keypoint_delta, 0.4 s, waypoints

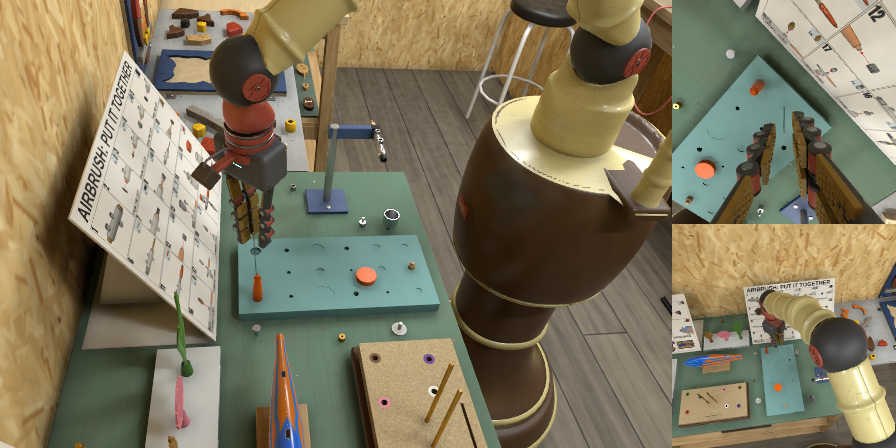R -66 595 606, 4 100 4, -82 1 58, 19. Base. Camera 713, 7 68 73, 100 -10 0

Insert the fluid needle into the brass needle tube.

R499501499484500511515500489
